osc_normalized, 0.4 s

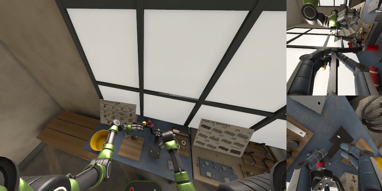R 408 -165 920, -9 28 -96, -51 81 29, 32, tips 0 -25 145, 12 24 147, -12 24 147. L 521 17 1015, -3 -100 5, 6 -6 -100, 10, tips 0 13 145, 12 -14 146, -12 -12 146. Base. Camera 115 1 1820, 72 1 -69, 1 -100 0

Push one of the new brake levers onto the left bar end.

[0.000, -0.002, 0.000, 0.000, 0.000, 0.000, 0.48, 0.000, 0.000, 0.000, 0.000, 0.000, 0.000, 0.000, 0.000, 0.000, -0.001, -0.005, 0.000, 0.000, 0.000, 0.000, 1.00, 0.000, -0.010, -0.009, 0.000, 0.006, -0.006, 0.000, 0.006, -0.006, 0.000, 0.000, 0.000]
